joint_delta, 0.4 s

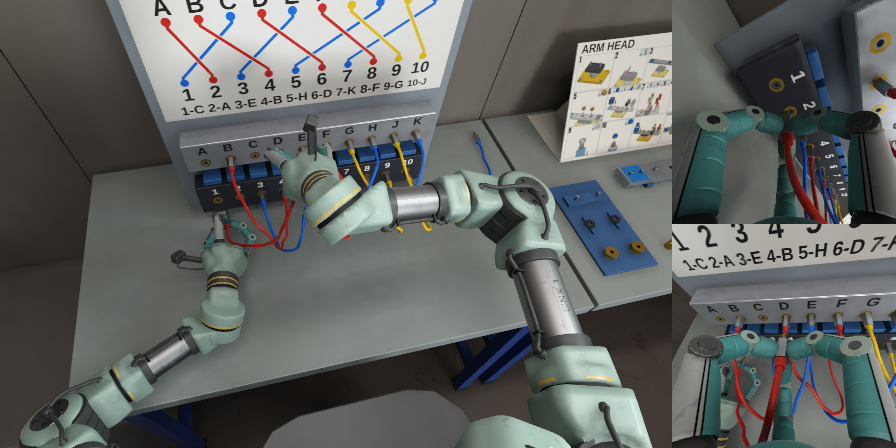R joints 90 17 -77 110 71 -113 -116, 618 11 1133, 87 13 -48, -19 -81 -55, 9, tips 0 -15 131, 10 5 131, -10 5 131. L joints 50 38 -76 103 -15 -64 -63, 666 160 925, 99 -13 -7, 8 10 99, 10, tips 0 15 130, 11 -3 130, -12 -3 130. Torso joints 354. Base. Camera 94 76 1698, 55 -16 -82, -23 -97 3

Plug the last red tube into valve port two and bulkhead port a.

R496519503515493512490491t500506496i491494492m508493493 L510441501453508490487491t500494496i493503495m507506494 B500500500
